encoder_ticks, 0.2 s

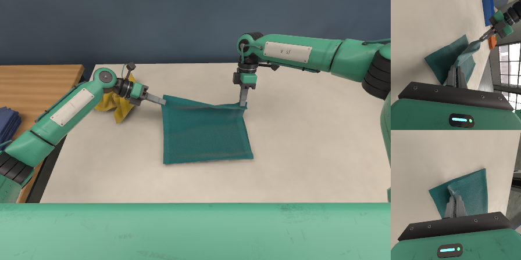R joints 84 28 -104 72 -73 90 -47, 611 -184 104, -42 1 -91, -91 1 42, 4. L joints 38 38 -45 87 104 -66 -8, 610 129 108, 0 -85 -52, -49 -46 74, 3. Torso joints 689. Base. Head 0 57. Camera 126 0 666, 54 0 -84, 0 -100 0
3005,2366,866,2870,1222,3075,1511,4,2485,2483,1540,3042,3232,1301,1955,3,689,0,0,2048,2047,2700

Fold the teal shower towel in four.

2979,2332,864,2795,1223,3081,1472,0,2496,2465,1522,2996,3215,1300,2005,5,689,0,0,2048,2047,2700
